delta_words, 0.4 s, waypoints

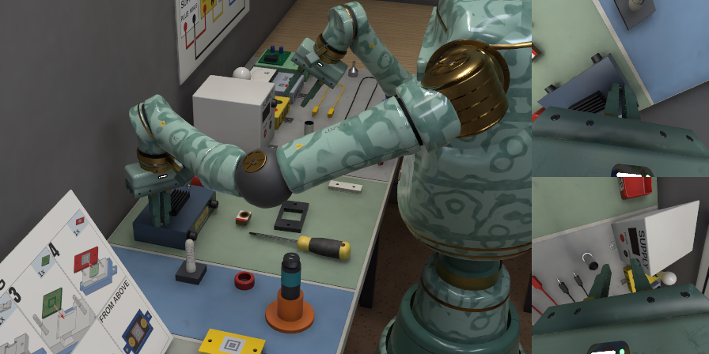R 74 756 1578, -48 87 14, -83 -50 26, 35. L -194 844 1220, -1 100 0, -87 -1 -49, 7. Base. Camera 900, 0 52 85, 100 -1 0

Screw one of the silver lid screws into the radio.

R right 0 L right 1 down 1 cw 1 open 13 B500500500
